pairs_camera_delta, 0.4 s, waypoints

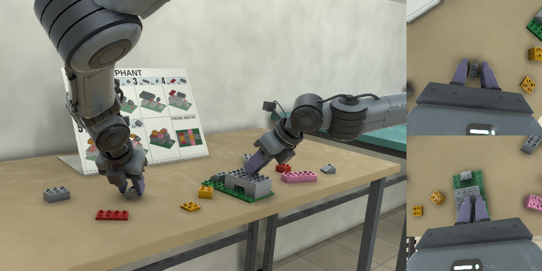R 123 79 1043, -51 62 60, 70 -10 71, 12. L -165 118 970, 9 63 77, 97 11 -20, 32. Base. Camera 367, 6 -97 -23

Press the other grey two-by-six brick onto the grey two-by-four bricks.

R: position x=+0 y=+1 z=+0 rotation rx=-0.4 ry=+0.2 rz=-1.5 grip=-1 | L: position x=+0 y=+0 z=-2
